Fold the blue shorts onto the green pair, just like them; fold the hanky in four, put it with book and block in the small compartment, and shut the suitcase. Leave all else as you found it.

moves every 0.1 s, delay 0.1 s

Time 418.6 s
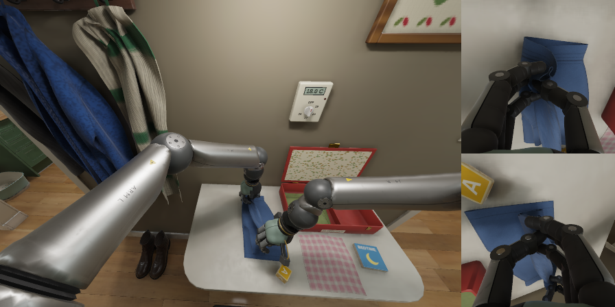C540 R530651310469595501405469503000t500502639i523492639m500515649r477499643e619553298 L521660365501599512600499496000t500500640i523501642m500484648r477503642e463554323

R475493500500500497500 L485497500498500501500i500506497
R474493500499500496500 L484498500m500526489r500504498
R473493500499500496500 L484498500498500500500
R473494500500501496500 L485498499
R476495499500500497500t500517489 L486498500499500500500
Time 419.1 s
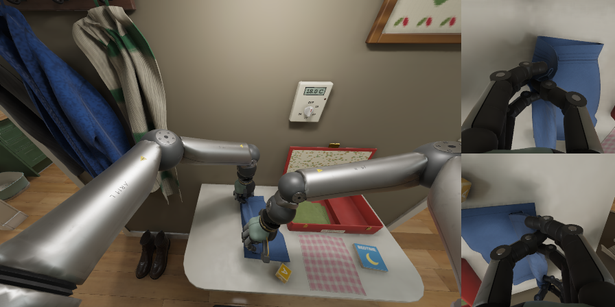C540 R518648311476597500403476503000t500502639i523492639m500515649r477498643e603549310 L514660366501600508600500496000t500499640i523503642m500484649r477503641e458553325

R480495499500500498500 L488498499499500500500
R486497499500500498500 L491499499
R491498499 L495499499499500500500
R499500499t500517488m500474489 L499500499
R506502498501500502500i500499500r500492496 L502501499
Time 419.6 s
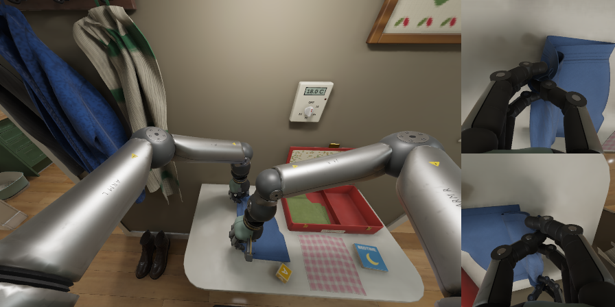C540 R509646311480598500402480503000t500503639i523492639m500515649r477498643e591548316 L509659366501600506600499496000t500499640i523503642m500484649r477503642e453552325

R512504497501500503500e518504492 L506501498
R516506497500500504500e526505488 L508501498
R519508498500500504500e530507485 L509502498
R521509498500501505500 L509503499
R521509497500500505500 L509503499
